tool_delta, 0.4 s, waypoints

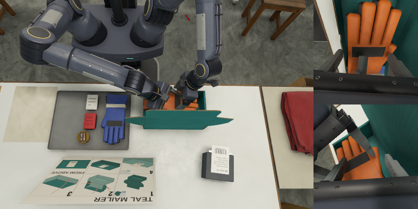R 97 781 252, 69 71 -13, -39 21 -90, 82. L 113 783 287, -34 93 -13, 1 -13 -99, 98. Base. Camera 1741, 3 95 31, 100 -3 0

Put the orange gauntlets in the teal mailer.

R516499516504500499498 L514518495497500496498 B500500500
